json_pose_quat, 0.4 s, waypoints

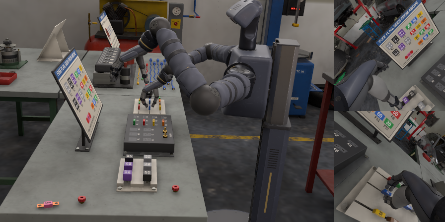R 507 -221 846, 0 0 -100, 97 23 0, 16, tips 15 31 124, 24 63 125, 6 63 124, -10 40 66, -21 40 60. L 462 355 1146, 0 0 -100, -100 0 0, 96, tips 15 12 123, 21 -106 124, 4 -106 125, -12 -107 122, -28 -104 102. Base. Camera 102 1726 1554, 15 -93 -35, -98 -18 5
{"right": {"position": [0.507, -0.221, 0.846], "rotation": [0.000, 0.622, 0.783, 0.001], "gripper": 0.016, "thumb": [0.015, 0.031, 0.124], "index": [0.024, 0.063, 0.125], "middle": [0.006, 0.063, 0.124], "ring": [-0.010, 0.040, 0.066], "little": [-0.021, 0.040, 0.060]}, "left": {"position": [0.462, 0.355, 1.146], "rotation": [0.001, 0.708, -0.707, 0.000], "gripper": 0.096, "thumb": [0.015, 0.012, 0.123], "index": [0.021, -0.106, 0.124], "middle": [0.004, -0.106, 0.125], "ring": [-0.012, -0.107, 0.122], "little": [-0.028, -0.104, 0.102]}, "base": [0.000, 0.000, 0.000]}

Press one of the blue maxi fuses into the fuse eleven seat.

{"right": {"position": [0.507, -0.221, 0.842], "rotation": [-0.001, 0.624, 0.782, -0.001], "gripper": 0.006, "thumb": [0.015, 0.037, 0.124], "index": [0.024, 0.055, 0.126], "middle": [0.006, 0.057, 0.125], "ring": [-0.010, 0.041, 0.065], "little": [-0.021, 0.040, 0.059]}}
